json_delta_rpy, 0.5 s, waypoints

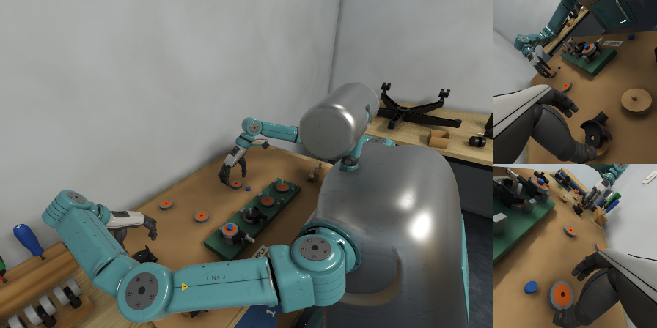R 625 -93 47, 0 -1 -100, 30 95 -1, 68, tips 15 5 124, 21 88 126, 4 88 125. L 628 342 78, 0 -1 -100, 13 99 -1, 66, tips 15 -6 125, 21 -87 125, 4 -88 125. Base. Camera 79 534 630, 52 -67 -53, -81 -59 -4

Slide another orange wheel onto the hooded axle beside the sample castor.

{"right": {"position": {"x": 0.0, "y": 0.2, "z": 0.7}, "rotation": {"roll": 0.5, "pitch": 0.0, "yaw": 0.5}, "grip": 0.72, "thumb": {"thumb_x": 0.0, "thumb_y": 0.3, "thumb_z": 0.0}, "index": {"index_x": 0.0, "index_y": 0.2, "index_z": 0.0}, "middle": {"middle_x": -0.9, "middle_y": 0.4, "middle_z": 0.0}}, "left": {"position": {"x": 2.8, "y": 3.8, "z": -8.9}, "rotation": {"roll": 0.1, "pitch": -0.3, "yaw": 0.1}, "thumb": {"thumb_x": 0.1, "thumb_y": 0.1, "thumb_z": 0.0}, "index": {"index_x": 0.0, "index_y": -0.2, "index_z": 0.0}, "middle": {"middle_x": 0.1, "middle_y": -0.3, "middle_z": 0.4}}}
